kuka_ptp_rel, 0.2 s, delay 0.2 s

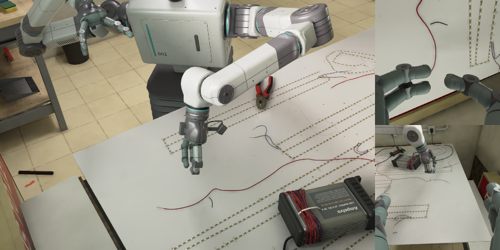R joints 62 69 -1 141 -86 66 -68, 437 -134 329, 66 65 -37, 71 -71 0, 126, tips 0 -75 146, 12 74 147, -12 74 147. L joints 133 40 -116 84 -80 65 67, 717 179 112, 37 -7 -93, 84 44 30, 16, tips 0 17 129, 12 -16 130, -12 -16 130. Torso joints 132. Camera 1434 401 875, -74 -23 -63, -24 97 -7

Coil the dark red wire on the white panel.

L: PTP_REL {A1 -0.08, A2 0.02, A3 0.08, A4 -0.18, A5 0.03, A6 -0.01, A7 0.42}
L: GRIP(15.4)
